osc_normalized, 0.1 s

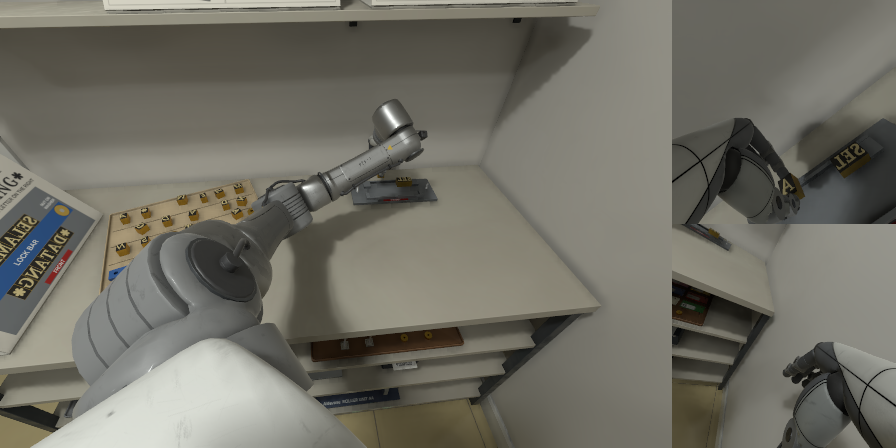R 469 -332 911, 0 0 -100, 91 42 0, 104, tips 9 -10 133, 25 112 135, 6 113 135, -11 113 131. L 714 566 883, 0 0 -100, -59 -81 0, 10, tips 16 -33 134, 16 -69 135, 7 -49 68, -11 -47 60. Base. Head 50 43. Camera 109 64 1374, 47 56 -68, 77 -64 0

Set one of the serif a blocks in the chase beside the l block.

[0.000, -0.002, -0.001, 0.000, 0.000, 0.000, -1.00, 0.000, 0.000, 0.000, 0.000, 0.000, 0.000, 0.000, 0.000, 0.000, 0.000, 0.000, 0.000, 0.078, -0.032, -0.022, 0.001, 0.000, 0.013, 1.00, 0.000, 0.000, 0.000, 0.000, 0.000, 0.000, 0.000, 0.000, 0.000, 0.000, 0.000, 0.000, 0.000, 0.000, 0.000, 0.000, 0.000]
